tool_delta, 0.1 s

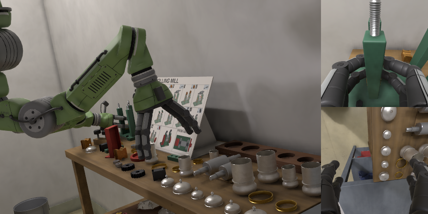R -22 246 971, 20 98 -5, 84 -14 52, 126, tips 18 -74 147, 18 74 147, -18 74 147, -18 -74 147. L -225 364 1936, 81 32 49, 51 1 -86, 0, tips 18 8 140, 18 -2 137, -18 -18 145, -18 17 145. Base. Camera 430, -3 16 99, 98 17 0

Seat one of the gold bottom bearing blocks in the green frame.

R500500500500500500500i500500500m500500500r500500500 L500500500500500500502t500510502i500488505m500509496r500492496 B500500500
